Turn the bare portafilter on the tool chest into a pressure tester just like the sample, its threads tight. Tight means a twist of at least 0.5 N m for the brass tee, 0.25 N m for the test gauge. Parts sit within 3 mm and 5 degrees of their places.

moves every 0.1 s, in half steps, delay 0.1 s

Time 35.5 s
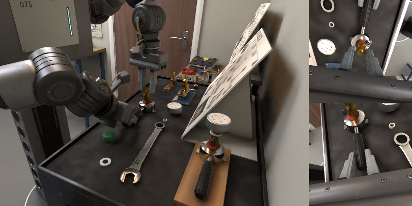C527 R486578383535567566588500452022e407539313 L498563404500600500406500534028e509464458

L500500500500376500500
L500500500500376500500
L500500500500374500500e510518503
L500500500500374500500
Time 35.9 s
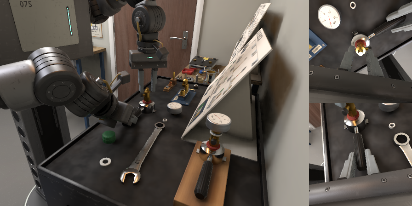C527 R486578383535567566588500452022e406539313 L498563404500600500412500453028e512468459

L500500500500376500500
L500500500500376500500
L500500500500374500500e508516501
L500500500500376500500
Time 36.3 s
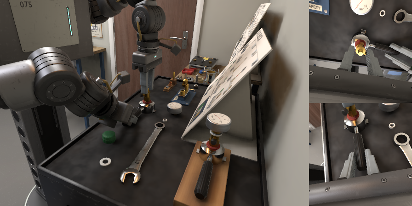C527 R486578383535567566588500452022e407539313 L498563404500600500477500403028e514472459

L498500501500376500500e503506500
L498500501500376500500e499498498
L500498500500376500500
L500500500498376501496e501502502
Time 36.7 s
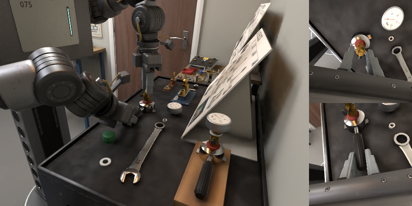C527 R486578383535567565588500452022e407539313 L498563404500600500557500418028e514472459

L500502500498376501500e498494501
L501500502500376500500
L500498500501376502500
L500500500500376503500e500502500
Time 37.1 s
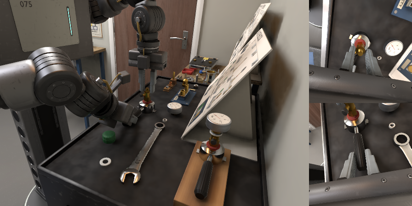C527 R486578383535567566588500452022e407539313 L498563404500600500599500488024e515473459

L500500500498374501500e496492501
L500500503500382500476
L498500501500422500500
L500500500500466500500
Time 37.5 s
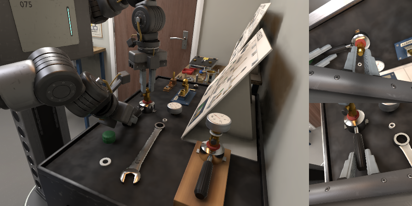C527 R486578383535567565588500452022e407539313 L498563404500600500577500563011e515473459

hold
hold
hold
L500500500500548500500
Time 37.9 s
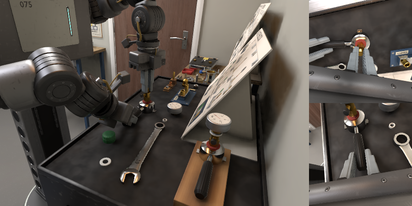C527 R486578383535567566588500452022e407539313 L498563404500600500573500569010e515473459

L500500500500594500500e493486498
L500500500500622500500
L500500500500624500500e488476497
L500500500500626500500
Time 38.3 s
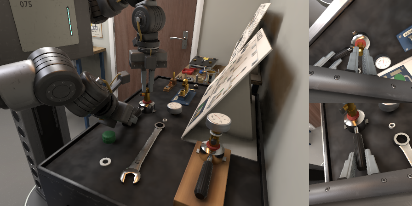C527 R486578383535567566588500452022e406539313 L498563404500600500600500505010e513470459

L500500500500624500500
L500500500500624500500e486478495
L500500500499626498500
L500500500499626498500
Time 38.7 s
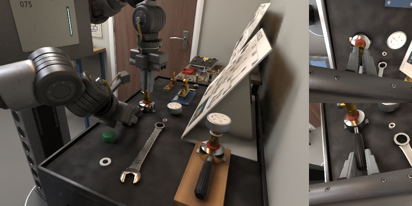C527 R486578383535567565588500452022e406539313 L498563404499600500570500429010e511466459

L500500500499626498500
L500500500500624500500e485478494
L500500500500624500500
L500500500499624498500
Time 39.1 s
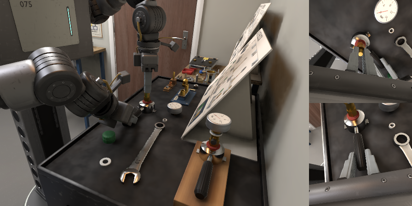C527 R486578383535567565588500452022e406539313 L498563404499600500493500400010e508462458

L498500501499624498500
L500500500499624498500e481480492
L500500500500624500500
L500500500500624500500e493494498
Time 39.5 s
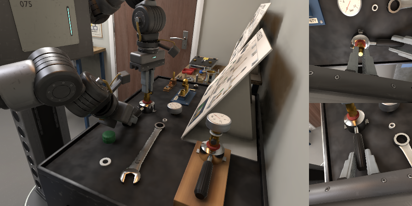C527 R486578383535567566588500452022e406539313 L498563404500600500421500438010e505459456

L498500501499624498500
L500500500499626498500e500500500
L500500500500624500500e502500499
L500500500500626500500
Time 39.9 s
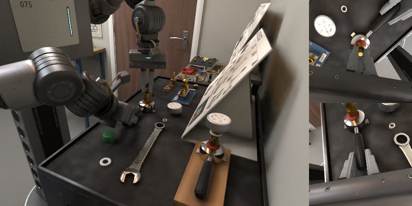C527 R486578383535567566588500452022e406539313 L498563404500600500402500518010e505459456

L501500502500626500500e501502502
L500500500500626500500
L501500502500624500500e500500500
L500500500499624498500e503502500
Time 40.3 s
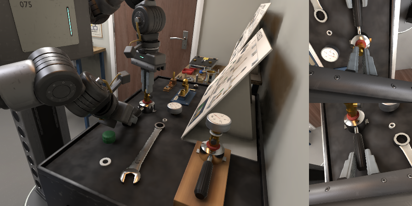C527 R486578383535567565588500452022e407539313 L498563404500600500448500585010e505458456

L500500500499626498500
L500500500500626500500
L500500500500618500518
L500500500500578500500
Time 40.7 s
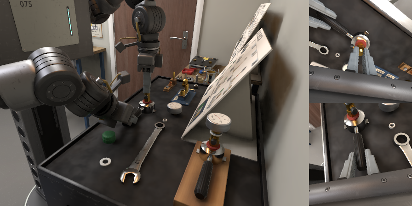C527 R486578383535567565588500452022e406539313 L498563404500600500528500596010e504457456

hold
hold
hold
hold
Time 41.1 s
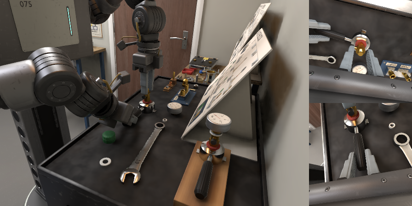C527 R486578383535567566588500452022e406539313 L498563404500600500542500591028e503457456

L500500500500492500500
L500500500500454500500
L500500500500410500500
L500500500500382500500e514516505
